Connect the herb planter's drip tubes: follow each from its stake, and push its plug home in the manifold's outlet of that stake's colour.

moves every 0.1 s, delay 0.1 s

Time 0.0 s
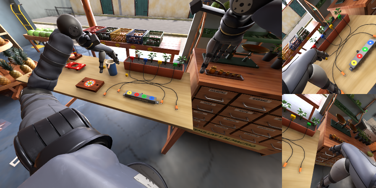C546 R562546335500600500560500580096t515488623i521606624m504606625r487607622l472604602e597524256 L454568368500600500440500420096t515512623i521394624m504394625r487393622l472396602e390572315

hold
Lm500502500
Li498500500m500519499r500511501l500502501
Li496500500m500544485r500542494l502524507
Li495500500m501556462r502564467l506554496
Lm502542456r503552448l507562468
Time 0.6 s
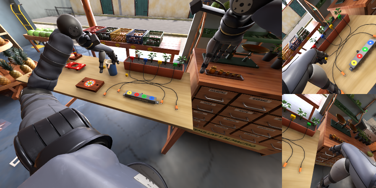C546 R562546335500600500560500580096t515488623i521606624m504606625r487607622l472604602e597524256 L454568368500600500440500420087t515512623i518395624m504426618r487421620l473410608e390572315

Li498500500m502519468r502523454l504539454
Lr501504475l502512462
Lm501501493
Lm500500495r500500498
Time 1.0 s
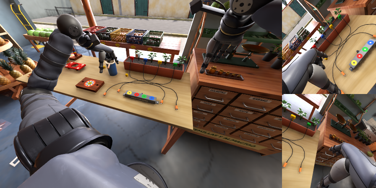C546 R562546335500600500560500580096t515488623i521606624m504606625r487607622l472604602e597524256 L454568368500600500440500420072t515512623i516395624m506457579r490460568l478461563e390572315

Rm500498500 Lr500500498l500500498
Ri498500500m500481499r500489501l500498501
Ri496500500m500456485r500458494l502476507
Ri495500500m502444462r502436467l506446496
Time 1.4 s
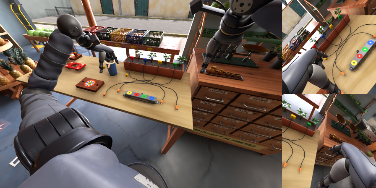C546 R562546335500600500560500580093t515488623i519606624m504585623r487591623l472598605e597524256 L454568368500600500440500420072t515512623i516395624m506456574r490460566l478461560e390572315

Rm502458456r503448447l507438468
Ri498500500m502481468r502475456l504461454
Rl502488462
Rm500498493
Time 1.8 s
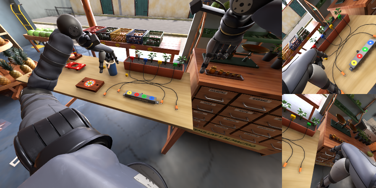C546 R562546335500600500560500580072t515488623i516604624m506544580r490539572l478538570e597524256 L454568368500600500440500420072t515512623i516395624m506456574r490460566l478461560e390572315

Rm500500495r500501495l501500494
R500498500r500500498l500500498 L500498500
R500493500r500500498e500493500 L500493500e500493500
R500487499r500500498e500486500 L500486500e500487500
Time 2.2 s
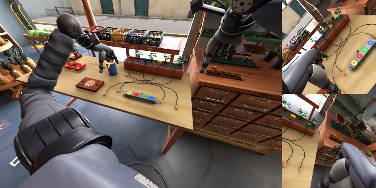C546 R562546335500600500560500580072t515488623i516605624m506544574r490540568l479539560e597524256 L454568368500600500440500420072t515512623i516395624m506456574r490460566l478461560e390572315

R500481499r500500498e500482500 L500481499e500482500
R500476499r500501499e499479500 L500477499e500478501
R500476500r500501499e499478500 L500476500e500477501
R500478500e500479500 L500478500e500478501
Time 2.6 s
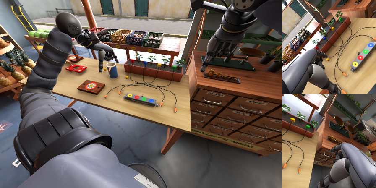C546 R562544335500600500560500580072t515488623i516605624m506544574r490540567l478539560e597523257 L454566368500600500440500420072t515512623i516395624m506456574r490460566l478461560e390571315

R500480500e500480500 L500480500e500479500
R501480500e500480500 L500480499e500480500
R501480500e500480500 L501480499e500480500
R500480500e500480500 L501480500e500480500
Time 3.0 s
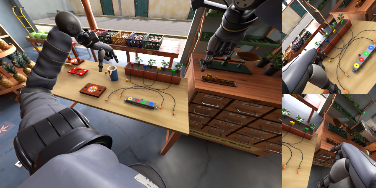C546 R562544335500600500560500580072t515488623i516605624m506544574r490540566l478539560e597524256 L454566368500600500440500420072t515512623i516395624m506456574r490460566l478461560e390571315

R500481499e500480500 L500480500e500480500
R500482499e501481500 L500481500e500481500
R500481500e501481500 L500481500e500481500
R500480500e500480500 L500480499e500480500
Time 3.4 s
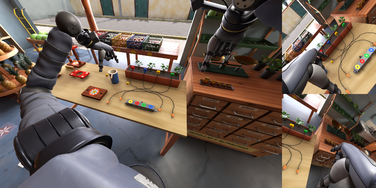C546 R562545335500600500560500580072t515488623i516605624m506544574r490540566l478539560e597524256 L454566368500600500440500420072t515512623i516395624m506456574r490460566l478461560e390572315

R500480500e500480500 L500480499e500480500
R500481500e501481500 L500481500e500481499
R500486500e502483500 L500486500e500485498
R501493500 L500493500
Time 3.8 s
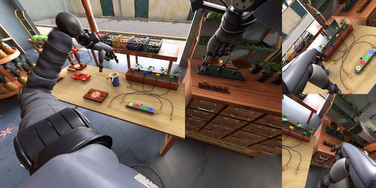C546 R562545335500600500560500580072t515488623i516605624m506544574r490540566l478539560e597525257 L454567368500600500440500420072t515512623i516395624m506456574r490460566l478461560e390572315

hold
hold
hold
R499499499
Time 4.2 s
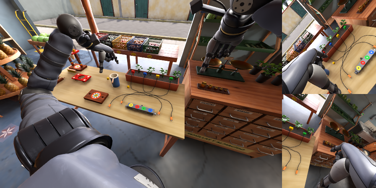C546 R562546335500600500560500580072t515488623i516605624m506544574r490540566l478539560e597524256 L454568368500600500440500420072t515512623i516395624m506456574r490460566l478461560e390572315

hold
B500500503
B500500514
B500500529
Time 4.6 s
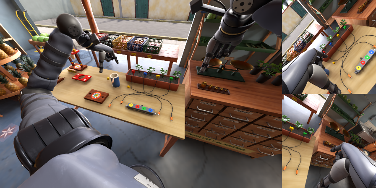C546 R562546335500600500560500580072t515488623i516605624m506544574r490540566l478539560e597524256 L454567368500600500440500420072t515512623i516394624m506456574r490460566l478461560e390572315

R498499501 L498500500 B500500543
B500500555
R497499500 L497500499 B500500563
R498500500 B500500569
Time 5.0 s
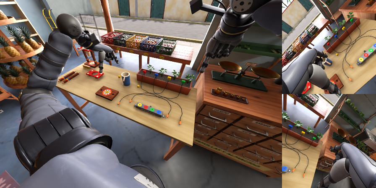C546 R562546335500600500560500580072t515488623i516605624m506544574r490540566l478539560e598524254 L454568368500600500440500420072t515512623i516394624m506456574r490460566l478461560e392572317

B500500571
B500500570
B500500565
B500500557
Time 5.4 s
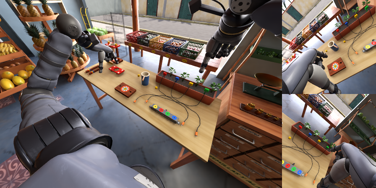C546 R561546335500600500560500580072t515488623i516605624m506544574r490540566l478539560e598524254 L454568368500600500440500420072t515512623i516394624m506456574r490460566l478461560e393572317

R501499499 B500500547
B500500535
L502499500 B500500521
R503500499 B502500506
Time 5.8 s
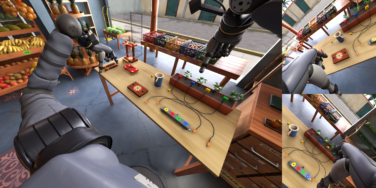C546 R561546335500600500560500580072t515488623i516605624m506544574r490540566l478539560e597524257 L454568368500600500440500420072t515512623i516394624m506456574r490460566l478461560e391572315

L503499500 B511500495
R503501500 B526500486
B541499480
B550499475
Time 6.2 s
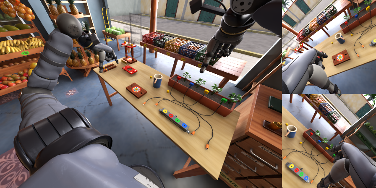C546 R562545335501600501560499580072t515488623i516605624m506544574r490540566l478539560e599524258 L455567368501600500440501420072t515512623i516395624m506456574r490460566l478461560e392572317

R506503505 B552499475
L502501501 B548499478
B538499482
R495497494 L496497494 B524500489
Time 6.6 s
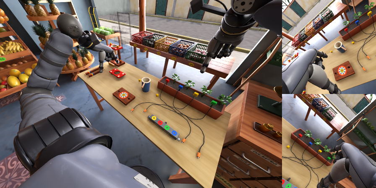C547 R562546334500600499560501580072t515488623i516605624m506544574r490540566l478539560e595524254 L454568368500600499440499420072t515512623i516394624m506456574r490460566l478461560e387571311

R495497495
hold
hold
hold
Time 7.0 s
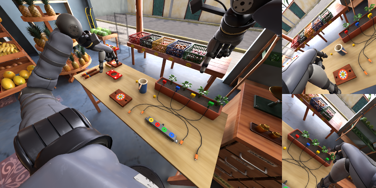C546 R562546335500600500560500580072t515488623i516605624m506544574r490540566l478539560e597524257 L454568368500600500440500420072t515512623i516394624m506456574r490460566l478461560e390571315

hold
hold
hold
hold
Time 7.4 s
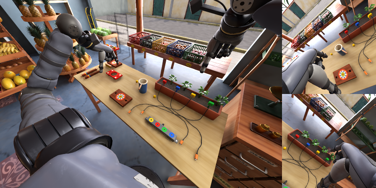C546 R562546335500600500560500580072t515488623i516605624m506544574r490540566l478539560e597524256 L454568368500600500440500420072t515512623i516394624m506456574r490460566l478461560e390572315

R506505498501497509500t500502500i500499500e514508490 L503504504504496495500t500498500i500501500
R516513498501495520500t500510501i499491501e528522482 L510510512508491490500t500490501i500509501
R525520496502494531500t500512501i500489501 L518515518512486486500t500487501i500511501
R529525494503494539500t500513499i500485496 L523518521516484482500t500486499i499515496
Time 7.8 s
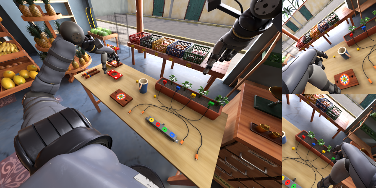C546 R565549334480598501555511583063t515494624i515600625m506544574r490540566l478539560e604528253 L458570372510599508448513415063t515506624i516400625m506456574r490460566l478461560e391576313

R527525491503497543500t500512493i500486490 L527522522520486480500t500488493i500514490
R520521489502500545500t500513486i500485483 L530525521525490479500t500487485i500515483
R513518489501503546500t501512485i501489487 L534526517528498481500t500489485i501511487
R510516490499506546500t501512489i501490493 L539526511529507484500t501489489i501510493
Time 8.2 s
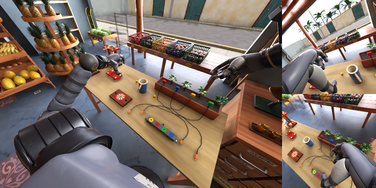C546 R573558330424564503536538586036t515511615i515579612m506544574r490540566l478539560e617553239 L471580383535584542473552419035t515488614i516421612m506456574r490460566l478461560e396597304

R507514492497507545500t501510495i501497499 L541525504527514489500t501491496i500503500e516532468
R505512494496508545500t500511496i501492497m500500499r500500499l501500499 L540525497524520494500t501489496i501508497m500500499r500499499l501500499
R501511498494510545500t500502499i500496500m501500500r500499500l501500500 L537525492520524497500t501497499i501504499m500500501r500499500l501500500
R499510501493510544500t500501500i500496500r500500501 L533525490516526500500t500499499i500504499m500500501
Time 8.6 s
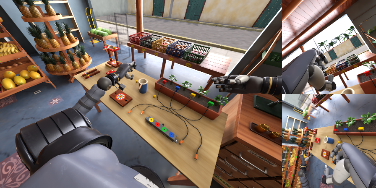C546 R575562328401501513511558581019t516524606i517571607m506544574r490540566l479539559e618577228 L490590384558558557467581452019t517476606i517429607m506456574r490460565l479461559e401610292

R498509504492510542500i500499501m500500501r500500501 L530526488513527503500i500501501m500500501r500500501e471427547
R498509506491511541500t501502500 L528528486511527505500t500499500e490433552
R499509507490511540500t501508497i502491496m500500499r500500498l500500499 L524526485508527508500t500494498i501508497m500500498r500500499l500500499e504447547
R498509508489511540500t500501500i500499500m500500499r500500499l499500500 L517523486505525511500t500499500i500501500m500500499r500501500l500500499e511465536
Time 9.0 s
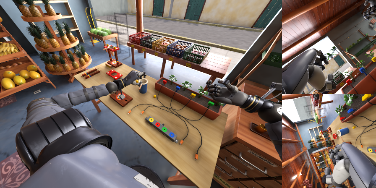C546 R576564330424444533483566573017t517524607i517569608m506544575r490540566l479539560e612596219 L504601377576551540450585485018t517476606i517431608m506456575r490460566l479461560e391585309

R497507507488511541500m499500500l499500500 L513523486504524513500r500501500l499500500e514482526
R496506506488511542500t500497501i499505502m500500501r500500501l500500501 L511526485504525514500t500501501m500500501r500500501l500500501e518497522
R497506504487511543500l501500500 L510529485502526517500
R499506502486510543500i500501500 L509531485500525522500i500499500l501500500
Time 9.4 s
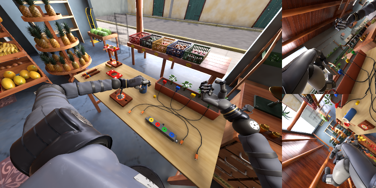C546 R577565334477419554454558567016t517525606i517568608m506544574r490540566l478539560e603609215 L510613369575564515434574513016t517475606i517432608m506457574r490460566l478461560e398576322

R501507500486509543500 L506531486500525525500
R502509499485508543500e497502499 L502532487500524526500
R501513498483507542500e498501502 L496533489499522528500
R500519498481505541500e499499505 L491534491499519530500
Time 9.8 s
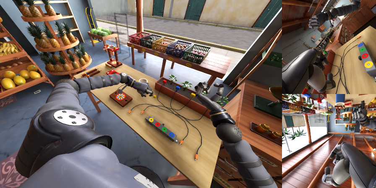C546 R579570335535438570430533564016t517525606i517569608m506544575r490540566l479539560e600613212 L511628362547588491421546541016t517474606i517431608m506457574r490460567l479461560e409577332

R500525499478505540500 L489533493499515529500
R500530499476505539500 L490530495500512526500
R500536497473504537500 L493530496500509521500
R499541496470504535500 L496532497500507516500
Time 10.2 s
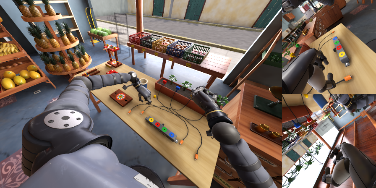C546 R580584335562496578422508562016t517525606i517569608m506544575r490540566l479539560e600612215 L505643359505599484420513558016t517474606i517431608m506457574r490460567l479461560e423578339

R498544493468505533500 L498530498500506511500
R498546490466505532500 L500523498500505508500
R498545486465505531500 L500514498500503505500
R497544482465505530500
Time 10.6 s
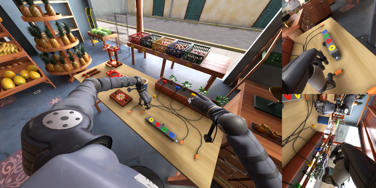C546 R579607330552561559425501566016t517525606i517569608m506544575r490540566l479539560e602607221 L503655358487598484424501565016t517474606i517431608m506457574r490460567l479461560e433582341

R496542478465505530500e497499511
R494539475465504530500e494502509
R493539473466503531500
R494539471467504533500
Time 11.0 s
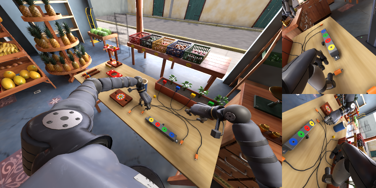C546 R575627318516598512429503570016t517525606i517569608m506544575r490540566l479539560e602606225 L503655358487598484424500565016t517474606i517431608m506457574r490460567l479461560e434582341

R494538473470504532500
R495536476475503530500
R495535481484502520500
R494535486493501508500
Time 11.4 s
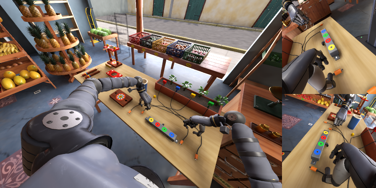C546 R571643305470591472431500573016t517525606i517569608m506544575r490540566l479539560e597610226 L503655358487598484424500565016t517474606i517431608m506457574r490460567l479461560e434582341

R494531491
R495524495
R498514498
R499506499
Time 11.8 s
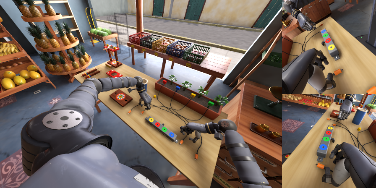C546 R568656302467589469432500573016t517525606i517569608m506544575r490540566l479539560e594614223 L503655358487598484424500565016t517474606i517431608m506457574r490460567l479461560e434582341

R500501500
hold
hold
hold
L499512499501499500500
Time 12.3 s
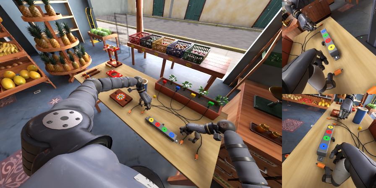C546 R568656302467589469432500573016t517525606i517569608m506544575r490540566l479539560e594615223 L503655358487598484424500565016t517474606i517431608m506457574r490460567l479461560e434582341

L498523497502498499500
L498524496502498498500
L498520498502498498500
L499516499
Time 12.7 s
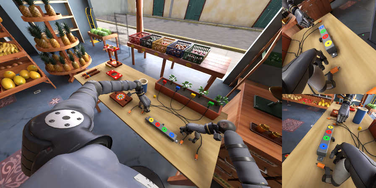C546 R568656302467589469432500573016t517525606i517569608m506544575r490540566l479539560e594615223 L502664357489598486422500563016t517474606i517431608m506457574r490460567l479461560e434585340

L500513499
L500512499
L499510499
L500506499
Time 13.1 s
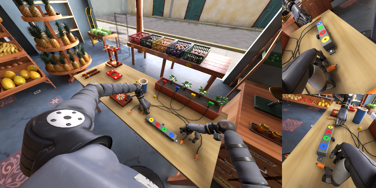C546 R568656302467589469432500573016t517525606i517569608m506544575r490540566l479539560e593615223 L502670357489599487422500562015t517474606i517431607m506457574r490460567l479461560e435589339

hold
Lt500501501
hold
Lt500497501i500504501
L500503500498501502500t500496501
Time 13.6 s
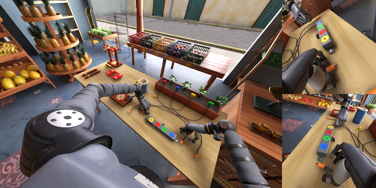C546 R568656302467589469432500573016t517525606i517569608m506544575r490540566l479539560e594615223 L502670357490599487422500562016t517475606i517432607m506457574r490460567l479461560e435589339

L500503500496502503500i500505501
Lt500496500i500505500
Li501505500
hold
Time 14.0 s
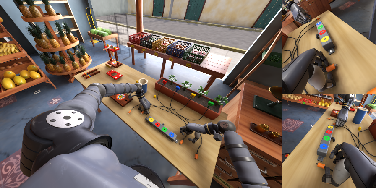C546 R568656302467589469432500573016t517525606i517569608m506544575r490540566l479539560e593615223 L502670357487598484423500564010t518472606i518436608m506457574r490460567l479461560e438589340

L498502499t500497500
L496501496
L493500491t500497500
L488500486t501500500i500502499r500500499
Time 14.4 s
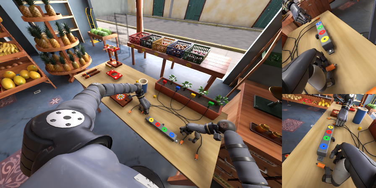C546 R568656302467589469432500573016t517525606i517569608m506544575r490540566l479539560e593615223 L502670357487598484423500564005t517468606i518440608m506457574r490460567l479461560e437589339

L484500483t501496498i501507497m500500497r500500497l500500498
L483500481t501492496i502510495l500500497
L484500482t500493497i501507497m500500497r500500497l501500497
L488500486t500497499i500504499m500500497r500500497l501499497
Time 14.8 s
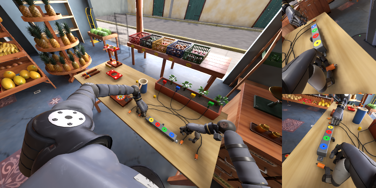C546 R568656302467589469432500573016t517525606i517569608m506544575r490540566l479539560e594615223 L496670349487598484423500564003t518467605i519442607m506457572r490460564l479461558e428587337

L492500490t500499500i500502500m500500497r500500497
L496500495i500502500m500500497r500500497l500500498
Lm500500497r500499498l500499498
Lt500500499m500500499l500500499
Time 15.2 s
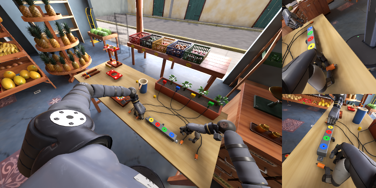C546 R568656302467589469432500573016t517525606i517569608m506544575r490540566l479539560e594615223 L492670345487598484423500564003t518467606i518441608m506456569r490460561l479460555e423586336

hold
Li500502499
L500500500t500499500i500501500
L500499500499500501500t500500501i500499500
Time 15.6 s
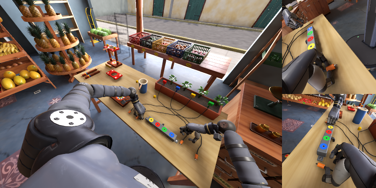C546 R568656302467589469432500573016t517525606i517569608m506544575r490540566l479539560e594615223 L492670345487598484423500564004t517467606i518441608m506457567r491459560l479460554e423586336

L500499500497500503500t500502500i500498500
L501499500494500505500t500504501i500497500
L501499500492500506500t500505500i499496499
L501499500492500506500t500506501i499492500m500500503r500500502l500500502
